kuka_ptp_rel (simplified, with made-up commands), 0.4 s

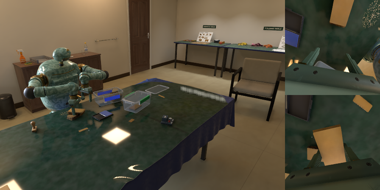R joints 112 44 -92 102 -124 110 -2, 558 -215 80, 0 -1 -100, 41 -91 1, 64. L joints 104 8 -78 98 131 -126 44, 482 -26 102, 0 -1 -100, -100 -1 0, 82. Torso joints 149. Base. Camera 1783 -1126 800, -50 78 -38, 84 54 -1

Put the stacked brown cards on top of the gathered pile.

R: PTP_REL {A1 -4.90, A2 0.43, A3 5.32, A4 5.66, A5 -4.62, A6 3.88, A7 38.21}
R: GRIP(56.0)
